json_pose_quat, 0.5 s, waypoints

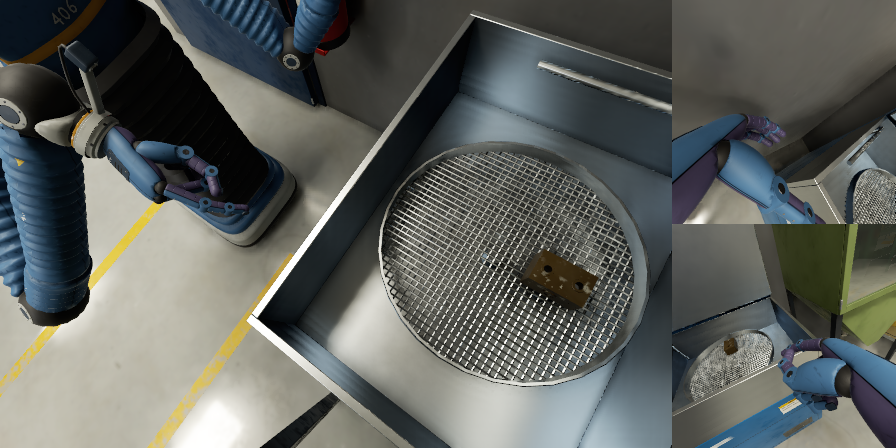R 681 -84 259, 42 68 -60, 74 -64 -20, 0, tips 35 90 107, 29 118 142, 6 31 68, -9 29 61. L 737 510 227, 72 -50 -48, -30 -85 44, 116, tips 15 27 139, 23 -111 142, 6 -111 142, -11 -111 137. Camera 1016 -151 665, -32 18 -93, 80 57 -17
{"right": {"position": [0.681, -0.084, 0.259], "rotation": [0.262, -0.831, -0.333, -0.360], "gripper": 0.000, "thumb": [0.035, 0.090, 0.107], "index": [0.029, 0.118, 0.142], "middle": [0.006, 0.031, 0.068], "ring": [-0.009, 0.029, 0.061]}, "left": {"position": [0.737, 0.510, 0.227], "rotation": [0.272, 0.860, -0.036, 0.431], "gripper": 0.116, "thumb": [0.015, 0.027, 0.139], "index": [0.023, -0.111, 0.142], "middle": [0.006, -0.111, 0.142], "ring": [-0.011, -0.111, 0.137]}}

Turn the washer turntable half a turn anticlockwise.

{"right": {"position": [0.767, 0.012, 0.246], "rotation": [0.280, -0.861, -0.288, -0.313], "thumb": [0.035, 0.089, 0.107]}, "left": {"position": [0.736, 0.512, 0.227]}}
